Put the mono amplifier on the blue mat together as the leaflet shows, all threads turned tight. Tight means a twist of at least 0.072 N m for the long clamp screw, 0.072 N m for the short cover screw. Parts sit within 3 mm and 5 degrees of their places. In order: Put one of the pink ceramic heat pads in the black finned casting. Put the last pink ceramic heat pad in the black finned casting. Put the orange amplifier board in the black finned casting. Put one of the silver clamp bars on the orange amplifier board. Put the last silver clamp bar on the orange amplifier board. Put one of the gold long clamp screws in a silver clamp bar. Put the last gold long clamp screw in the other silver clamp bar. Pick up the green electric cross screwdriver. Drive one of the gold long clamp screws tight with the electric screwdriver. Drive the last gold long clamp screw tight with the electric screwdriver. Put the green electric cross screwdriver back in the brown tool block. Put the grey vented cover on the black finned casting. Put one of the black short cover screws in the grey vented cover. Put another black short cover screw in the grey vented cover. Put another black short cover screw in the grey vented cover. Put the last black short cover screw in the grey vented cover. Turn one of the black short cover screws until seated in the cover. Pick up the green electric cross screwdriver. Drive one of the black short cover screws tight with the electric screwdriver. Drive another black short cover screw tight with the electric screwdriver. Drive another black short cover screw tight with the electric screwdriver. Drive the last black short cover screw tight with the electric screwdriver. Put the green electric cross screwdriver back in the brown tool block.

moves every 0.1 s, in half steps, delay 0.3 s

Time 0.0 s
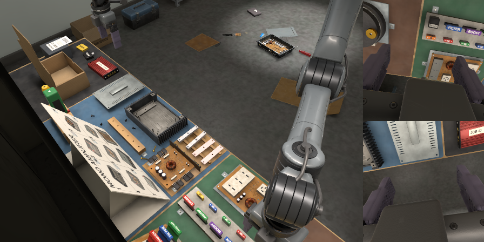C549 R418657497500600500433500575094e443560560 L537664300500600500433500575094e576619381

hold
R500496500 L500496500
R500486500e500486500 L500486500e500486500
R500474500e500472500 L500472500e500472500
R500462500e500462500 L500462500e500462500
R500452500e502458501 L500454500e500458500
R500450500e501456503 L500450500e501456498
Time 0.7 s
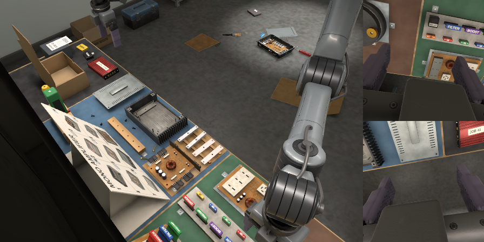C549 R419655497500600500433500575094e443559560 L537661300500600500433500575094e576618381

R500454500e500456500 L501452498e501458498
R500460500e500460500 L500460500e500460500
R500462500e500462500 L500464500e500460500
R500462500e500460500 L500462500e500460500
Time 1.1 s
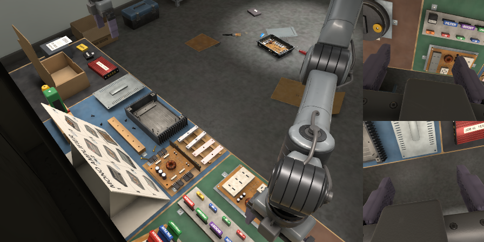C549 R418645497500600500433500575094e443550560 L537651300500600500433500575094e576609381

R500460500e500460500 L500460500e500460500
R500458500e500460500 L500458500e500460500
R500460500e500460500 L500460500e500460500
R500462500e500460500 L500462500e500460500
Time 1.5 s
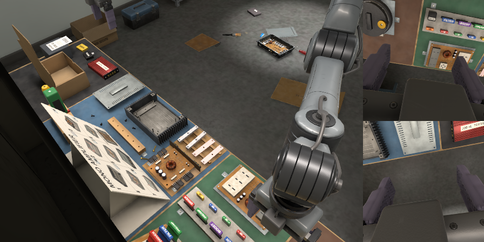C549 R419636497500600500433500575094e443541560 L537642300500600500433500575094e576600381

R500462500e500460500 L500462500e500460500
R500462500e500460500 L500462500e500460500
R500466500e499462497 L500466500e500462500
R500476500e499468497 L500476500e501466503
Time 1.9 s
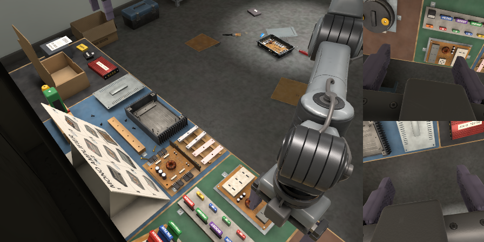C549 R419627497500600500433500575094e443532560 L537633300500600500433500575094e576591381

Re499484497 Le501482503
hold
hold
hold
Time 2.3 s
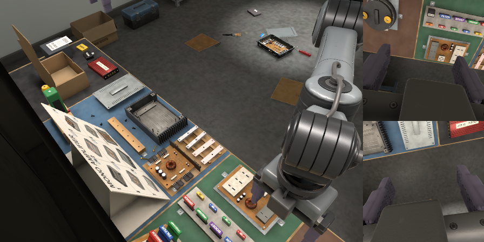C549 R418620497500600500433500575094e443524560 L537627300500600500433500575094e576583381

hold
L500498500
hold
R501502498500498500500
R505506496500494500500
